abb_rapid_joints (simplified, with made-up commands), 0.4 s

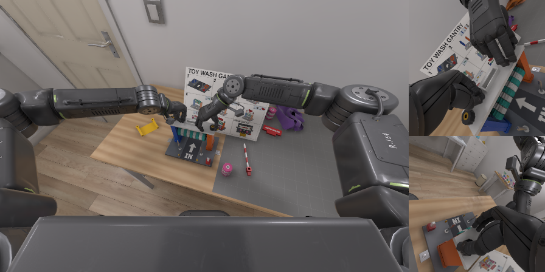R joints 84 31 -96 95 112 -55 -50, 459 -11 173, 0 -1 -100, -23 97 0, 39, tips 27 8 105, 19 60 105, 5 60 106, -8 34 55, -18 33 50. L joints 91 48 -107 114 59 -44 41, 501 100 168, 1 1 -100, -78 62 -1, 0, tips 11 -38 103, 20 -40 104, 5 -42 105, -8 -36 47, -18 -35 43. Torso joints 744. Base. Head 0 56. Camera 116 -3 622, 56 1 -83, 1 -100 0
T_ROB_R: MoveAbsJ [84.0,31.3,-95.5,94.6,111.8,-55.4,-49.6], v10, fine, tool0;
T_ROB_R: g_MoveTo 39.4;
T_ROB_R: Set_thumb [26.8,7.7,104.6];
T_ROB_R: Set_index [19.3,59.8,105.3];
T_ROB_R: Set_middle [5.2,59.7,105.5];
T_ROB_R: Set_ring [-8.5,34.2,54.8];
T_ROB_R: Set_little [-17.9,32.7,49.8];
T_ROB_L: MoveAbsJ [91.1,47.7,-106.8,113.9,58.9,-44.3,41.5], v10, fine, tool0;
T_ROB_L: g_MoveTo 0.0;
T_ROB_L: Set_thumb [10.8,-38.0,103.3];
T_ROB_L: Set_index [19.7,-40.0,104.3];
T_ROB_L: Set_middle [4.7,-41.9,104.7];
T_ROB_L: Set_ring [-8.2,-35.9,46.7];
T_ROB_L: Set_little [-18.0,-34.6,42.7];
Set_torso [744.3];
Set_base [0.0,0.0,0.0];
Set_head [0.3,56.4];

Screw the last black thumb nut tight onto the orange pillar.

T_ROB_R: MoveAbsJ [83.4,30.5,-94.4,90.8,113.4,-57.3,-53.4], v40, fine, tool0;
T_ROB_R: g_MoveTo 2.5;
T_ROB_R: Set_thumb [7.9,45.2,94.8];
T_ROB_R: Set_index [19.3,59.4,105.3];
T_ROB_R: Set_middle [5.1,60.3,105.5];
T_ROB_R: Set_ring [-8.5,34.2,54.9];
T_ROB_R: Set_little [-17.9,32.9,49.2];
T_ROB_L: MoveAbsJ [89.4,47.4,-107.6,112.8,57.9,-42.9,41.5], v20, fine, tool0;
T_ROB_L: Set_thumb [13.7,-48.0,99.7];
T_ROB_L: Set_index [18.6,-37.8,103.3];
T_ROB_L: Set_middle [4.6,-37.2,102.5];
T_ROB_L: Set_ring [-8.3,-36.1,46.4];
T_ROB_L: Set_little [-17.6,-34.2,43.1];
Set_torso [743.2];
Set_base [0.1,0.1,0.0];
